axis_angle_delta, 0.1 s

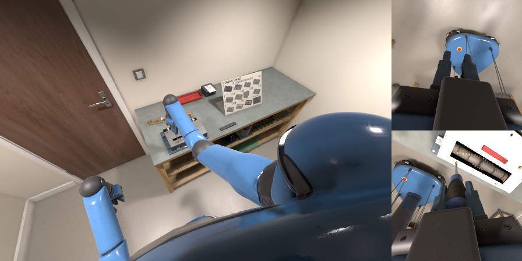R 658 -175 1061, 1 -1 -100, 62 -78 1, 30. L 411 231 1003, 1 0 -100, 0 -100 0, 22. Base. Head -27 52. Camera 97 -34 1763, 55 -28 -79, -45 -89 0

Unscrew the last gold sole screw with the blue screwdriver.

right position: 0.0 -0.1 0.0; rotation: 0.02 -0.01 -1.00 28.5; gripper: 0.0
left position: 0.0 0.0 0.0; rotation: -0.15 0.99 -0.02 0.1
base: 0.0 0.0 0.0
